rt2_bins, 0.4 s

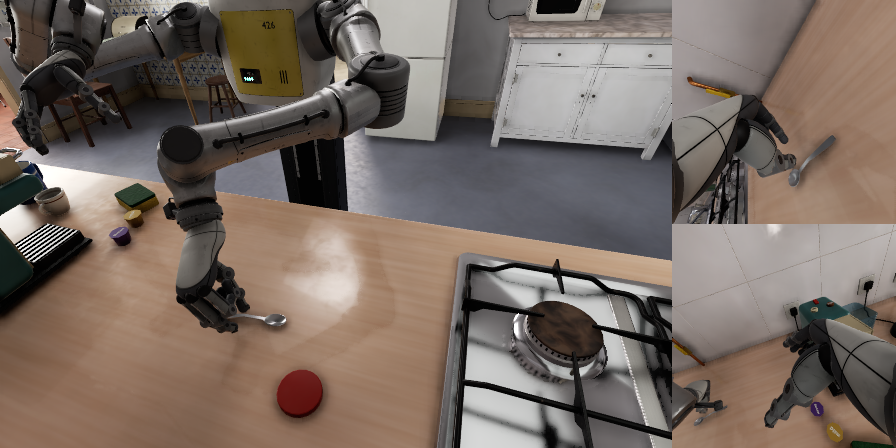R 645 -78 269, 32 67 -67, 87 -48 -6, 104, tips 9 -10 133, 25 112 135, 7 113 135, -11 113 131. L 778 260 46, -5 44 -90, -99 -13 0, 10, tips 15 -32 134, 16 -69 135, 7 -47 81, -11 -44 71. Camera 1039 549 488, -72 -30 -62, -33 94 -7

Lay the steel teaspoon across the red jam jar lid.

0 128 128 128 128 128 128 0 128 128 128 128 128 128 128 128 128 128 128 128 111 127 111 127 128 136 229 128 128 128 128 128 128 128 128 128 128 128 128
